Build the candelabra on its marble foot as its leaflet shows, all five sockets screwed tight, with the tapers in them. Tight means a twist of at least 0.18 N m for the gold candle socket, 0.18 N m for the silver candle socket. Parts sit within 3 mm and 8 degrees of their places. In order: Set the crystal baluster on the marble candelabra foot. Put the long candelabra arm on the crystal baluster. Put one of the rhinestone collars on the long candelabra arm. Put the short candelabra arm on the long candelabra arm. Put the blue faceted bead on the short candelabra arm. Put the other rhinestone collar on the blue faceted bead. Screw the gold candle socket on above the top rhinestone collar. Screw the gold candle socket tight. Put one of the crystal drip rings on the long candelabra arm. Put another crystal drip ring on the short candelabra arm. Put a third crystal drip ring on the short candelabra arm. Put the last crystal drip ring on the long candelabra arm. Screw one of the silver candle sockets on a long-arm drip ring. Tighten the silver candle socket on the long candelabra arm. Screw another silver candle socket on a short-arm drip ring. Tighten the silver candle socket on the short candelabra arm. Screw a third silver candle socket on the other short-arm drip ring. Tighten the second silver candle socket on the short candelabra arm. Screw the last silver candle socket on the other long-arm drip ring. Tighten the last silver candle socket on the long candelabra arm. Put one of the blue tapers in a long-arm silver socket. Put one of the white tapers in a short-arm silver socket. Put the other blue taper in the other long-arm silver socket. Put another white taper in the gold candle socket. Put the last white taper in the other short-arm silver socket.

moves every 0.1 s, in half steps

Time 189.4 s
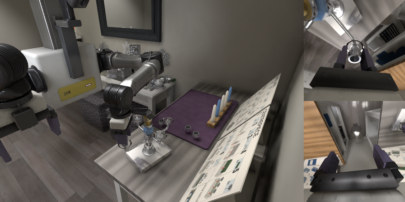C529 R428570328500600500563500578094e351551329 L471610375500600500496500400037e500561452

L500500500500390500500
L500500500500392500500
L500500500500400500463
L500500500500438500500
L500500500500478500500
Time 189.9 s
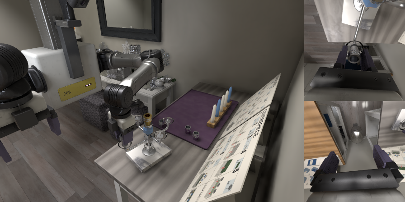C529 R428570328500600500563500578094e351551329 L471610375500600500568500427037e500559452

hold
hold
hold
hold
hold
L500500500500546500500
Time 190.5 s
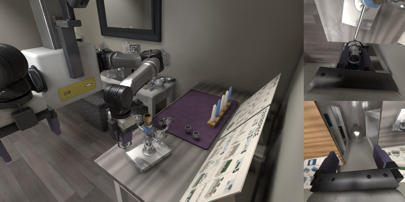C529 R428570328500600500563500578094e351551329 L471610375500600500565500424029e500559452

L500500500500592500500
L500500500500608500500
L500500500500608500500
L500500500500608500500
L500500500500608500500
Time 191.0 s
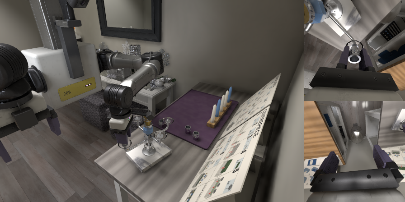C529 R428570328500600500563500578094e351551329 L471610375500600500470500404029e500561452

L498500501500608500500
L499500503500608500500
L499500503500610500500
L501500502500610500500
L501500502500608500500
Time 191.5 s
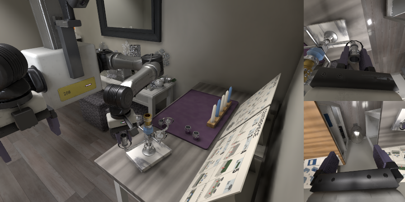C529 R428570328500600500563500578094e351551329 L471611375500600500403500476029e500563452

L501500502500608500500
L501500502500608500500
L501500502500610500500
L501500502500610500500
L503500501500608500500
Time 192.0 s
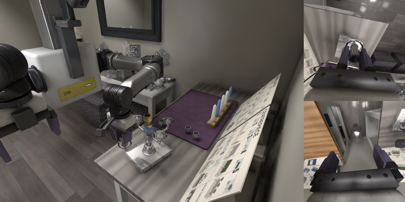C529 R428570328500600500563500578094e351551329 L471611375500600500423500564029e500565451

L503500501500608500500
L503500501500608500500
L503500501500608500500
L503500501500608500500
L503500501500610500500
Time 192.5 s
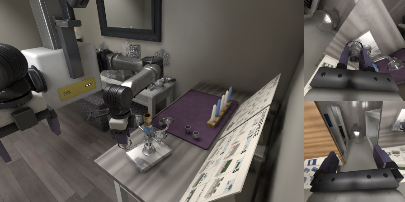C529 R428570328500600500563500578094e351551329 L471611375500600500524500597029e500566451

L503500501500610500500
L503500501500608500500
L502500499500608500500
L502500499500608500500
L502500499500608500500
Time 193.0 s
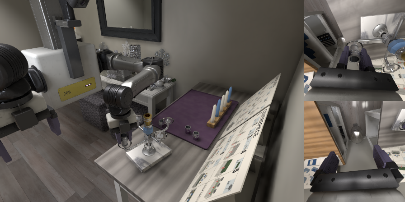C529 R428570328500600500563500578094e351551329 L471611375500600500596500529029e500567452

L502500499500610500500
L502500499500602500510
L502500499500562500508
L502500499500522500500
hold
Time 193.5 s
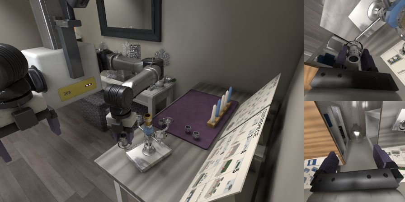C529 R428570328500600500563500578094e351551329 L471611375500600500596500471037e500568452

hold
hold
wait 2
L498500501500456500500
L498500501500410500500
L500500500500394500500
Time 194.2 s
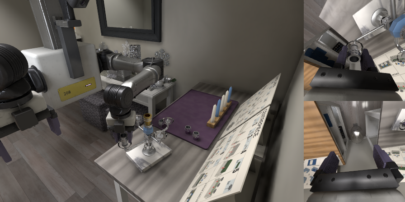C529 R428570328500600500563500578094e351551329 L471611375500600500600500504037e500568452

L502500499500394500500
L500500500500394500500
L500498500500394500500
L500498500500394500500e501492502
L500500500500394500500
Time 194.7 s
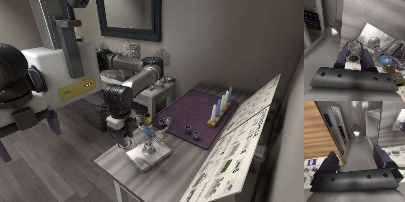C529 R428570328500600500563500578094e351551329 L471611375500600500551500586037e500567452

L500500500500394500500
L500500500500394500500
L500500500500394500500
L500500500500394500500
L500500500500394500500
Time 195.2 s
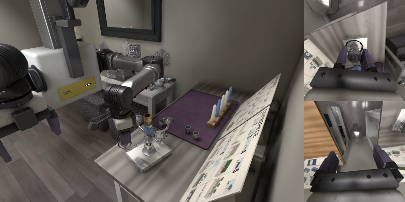C529 R428570328500600500563500578094e351551329 L471611375500600500454500589037e500566452

L500500500500394500500
L500500500500394500500
L500500500500394500500
L500500500500394500500
L500500500500394500500e497486499
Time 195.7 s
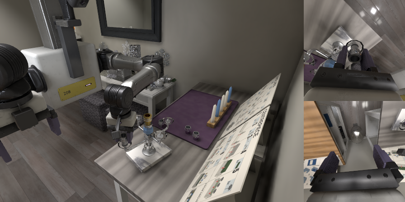C529 R428570328500600500563500578094e351551329 L471611375500600500400500509037e500565452

L500500500500394500500
L500498500500394500500
L500498500500394500500
L500500500500394500500
L500500500500394500500
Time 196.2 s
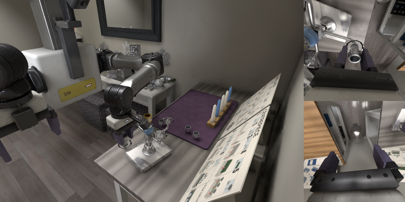C529 R428570328500600500563500578094e352552329 L471611375500600500439500421037e500562452

L500500500500394500500
L500500500500394500500
L500500500500400500463
L500500500500438500500
hold
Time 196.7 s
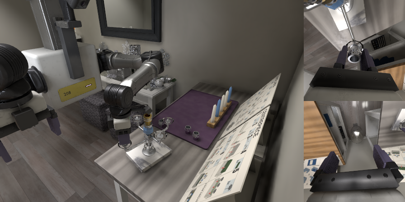C529 R428570328500600500563500578094e352552329 L471611375500600499522499402037e500560452

hold
L500500500500500500500
hold
hold
hold
L500500500502542499500
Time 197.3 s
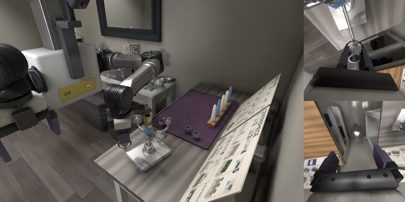C529 R428570328500600500563500578094e352552329 L471611375500600500522499403029e500560452

L500500500502584499500
L500500500500600500500
L500500500500600500500
L500500500500600500500
L501500502500602500500
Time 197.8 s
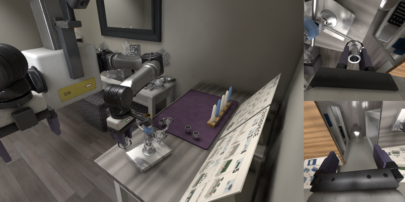C529 R428570328500600500563500578094e352552329 L471611375500600500439500421029e500562452

L501500502500602500500
L501500502500600500500
L501500502500600500500
L501500502500600500500
L501500502500600500500
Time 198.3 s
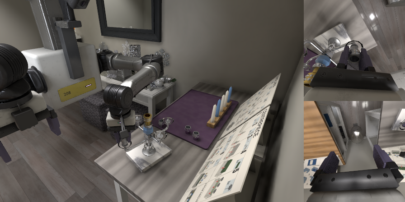C529 R428570328500600500563500578094e351552329 L471611375500600500400500494029e500564452

L501500502500602500500
L503500503500602500500
L503500503500600500500
L503500501500600500500
L503500501500600500500
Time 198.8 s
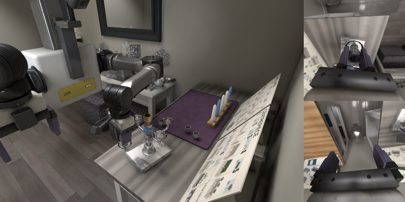C529 R428570328500600500563500578094e351552329 L471611375500600500446500584029e500566452

L503500501500600500500
L503500501500602500500
L504500501500602500500
L504500501500596500500
L504500501500580500500
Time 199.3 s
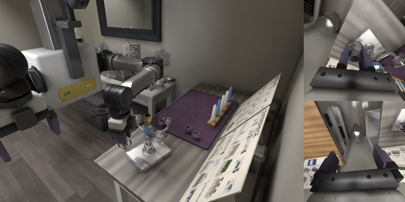C529 R428570328500600500563500578094e352552329 L471611375500600500536500593029e500567451

L504500499500562500500
L504500499499544498500
L502500499499530498500
L502500499500516500500
hold
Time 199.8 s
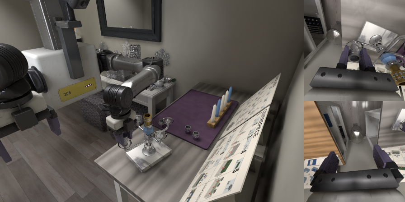C529 R428570328500600500563500578094e352552329 L471611375500600500568500573029e500567451

L501500502
hold
L501500502500504500500
L501500502500526500500
L501500502500548500500
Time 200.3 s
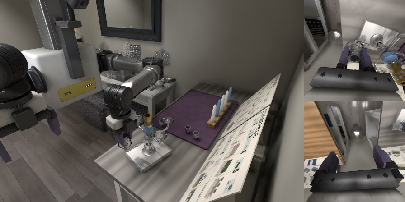C529 R428570328500600500563500578094e352552329 L471611375500600500571500571029e500567451

L501500502500536500500
L501500502500514500500
hold
hold
L501500502500502500514
hold
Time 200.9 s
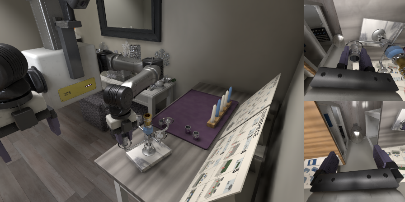C529 R428570328500600500563500578094e352552329 L471611375500600500583500555028e500568451

hold
hold
hold
L499500498
hold
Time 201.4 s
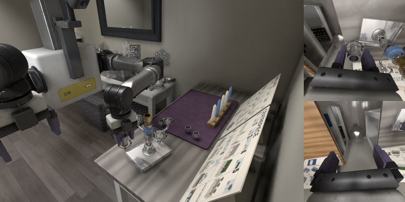C529 R428570328500600500563500578094e352552329 L471611375500600500584500555042e500568452

hold
hold
L501478502
L502454506500498500500e501466504
L511432517500490500500
